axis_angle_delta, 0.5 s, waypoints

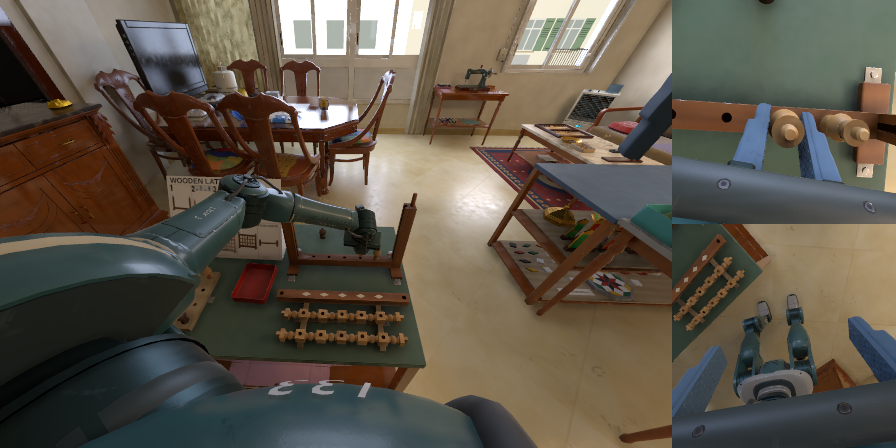R 393 -138 590, 0 0 -100, 0 -100 0, 110. L 603 242 93, 39 16 -91, 35 -94 -1, 25. Base. Head 31 41. Camera 102 44 659, 65 39 -65, 52 -86 0

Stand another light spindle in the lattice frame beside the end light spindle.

right position: 0.0 0.0 0.0
left position: 0.0 0.1 -1.2; gripper: 1.5
base: 0.0 0.0 0.0
